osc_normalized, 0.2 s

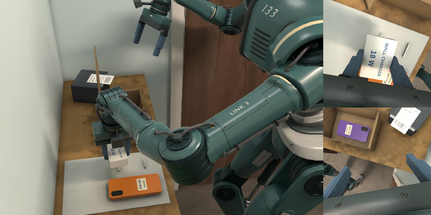R 437 -306 975, 33 28 -90, 65 -76 0, 110. L 490 103 845, 5 -17 -98, -95 -32 0, 50. Base. Camera 322 872 1571, 4 -81 -59, -100 -5 0

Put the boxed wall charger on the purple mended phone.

[0.000, 0.000, 0.000, 0.000, 0.000, 0.000, -1.00, -0.120, -0.220, 0.073, 0.002, 0.004, -0.033, 0.25, 0.000, 0.000, 0.000]
